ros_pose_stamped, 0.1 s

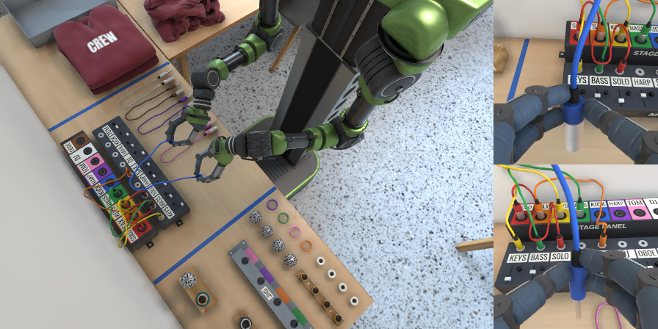R 521 -106 984, 86 0 -50, 3 -100 4, 7, tips 0 -11 144, 12 11 146, -12 13 146. L 523 46 985, 79 0 -61, -3 -100 -4, 10, tips 0 13 144, 12 -12 146, -12 -16 147. Base. Camera 696 354 2020, -29 -22 -93, -77 63 9
right_pose: {position: {x: 0.5205, y: -0.1062, z: 0.9843}, orientation: {x: 0.867, y: 0.023, z: 0.498, w: 0.012}}
right_gripper: {position: 0.0066}
right_thumb: {thumb_x: 0.0000, thumb_y: -0.0114, thumb_z: 0.1444}
right_index: {index_x: 0.0115, index_y: 0.0114, index_z: 0.1458}
right_middle: {middle_x: -0.0115, middle_y: 0.0131, middle_z: 0.1461}
left_pose: {position: {x: 0.5226, y: 0.0464, z: 0.9848}, orientation: {x: -0.897, y: 0.023, z: -0.442, w: 0.011}}
left_gripper: {position: 0.0099}
left_thumb: {thumb_x: 0.0000, thumb_y: 0.0131, thumb_z: 0.1442}
left_index: {index_x: 0.0115, index_y: -0.0122, index_z: 0.1462}
left_middle: {middle_x: -0.0115, middle_y: -0.0155, middle_z: 0.1469}
base: {forward: 0.0000, left: 0.0000, turn_left: 0.000}

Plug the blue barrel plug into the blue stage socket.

right_pose: {position: {x: 0.5204, y: -0.1063, z: 0.9843}, orientation: {x: 0.867, y: 0.022, z: 0.498, w: 0.011}}
right_gripper: {position: 0.0000}
right_thumb: {thumb_x: 0.0000, thumb_y: 0.0057, thumb_z: 0.1364}
right_index: {index_x: 0.0115, index_y: -0.0035, index_z: 0.1389}
right_middle: {middle_x: -0.0115, middle_y: -0.0036, middle_z: 0.1384}
left_pose: {position: {x: 0.5225, y: 0.0464, z: 0.9848}, orientation: {x: -0.897, y: 0.023, z: -0.442, w: 0.013}}
left_gripper: {position: 0.0000}
left_thumb: {thumb_x: 0.0000, thumb_y: -0.0054, thumb_z: 0.1354}
left_index: {index_x: 0.0115, index_y: 0.0028, index_z: 0.1392}
left_middle: {middle_x: -0.0115, middle_y: 0.0016, middle_z: 0.1399}
base: {forward: 0.0000, left: 0.0001, turn_left: 0.000}
